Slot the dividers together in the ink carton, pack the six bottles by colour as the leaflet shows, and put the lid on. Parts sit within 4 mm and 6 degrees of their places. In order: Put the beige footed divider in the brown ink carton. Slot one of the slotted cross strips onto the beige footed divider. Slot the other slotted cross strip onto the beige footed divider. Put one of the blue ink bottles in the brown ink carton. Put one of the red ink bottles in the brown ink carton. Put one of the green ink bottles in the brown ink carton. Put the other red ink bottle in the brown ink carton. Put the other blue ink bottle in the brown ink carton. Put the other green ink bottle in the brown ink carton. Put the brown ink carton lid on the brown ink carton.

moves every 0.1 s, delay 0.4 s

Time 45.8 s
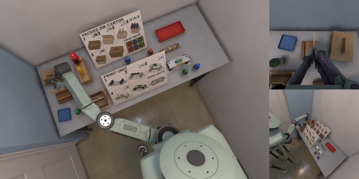C578 R368785316455587480460500592002e452748260

hold
R503498498500504500500
R506497496500510500500
R512494492500515501500
R517493489500518500500
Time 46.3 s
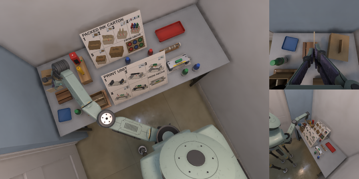C578 R368779316454587480460500592002e454745262

R521492488500519500500
R524494488500520499500
R527495489500520499500
R529497489500519498500e502503459
R530498490500519499500
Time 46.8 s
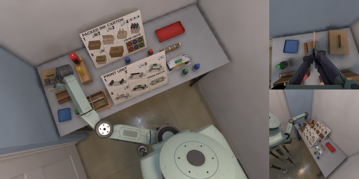C578 R372777313450586489478500598002e451743246

R531499490500519499500
R531499490500519498500
R532499490500520498500
R532500491500520499500
R532501491500520499500
